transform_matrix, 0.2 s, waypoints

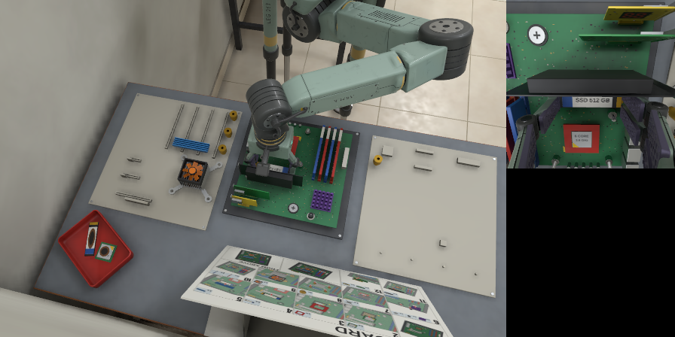R 622 -10 832, 0 0 -100, 0 -100 0, 79. Base. Camera 1014 102 1681, -40 -16 -90, -24 97 -7
matrix: 1.000 -0.002 -0.001 0.622 -0.002 -1.000 0.005 -0.010 -0.001 -0.005 -1.000 0.832; gripper: 0.079
base: 0.000 0.000 0.000

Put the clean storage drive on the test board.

matrix: 1.000 0.001 0.002 0.622 0.001 -1.000 0.001 -0.009 0.002 -0.001 -1.000 0.830; gripper: 0.070
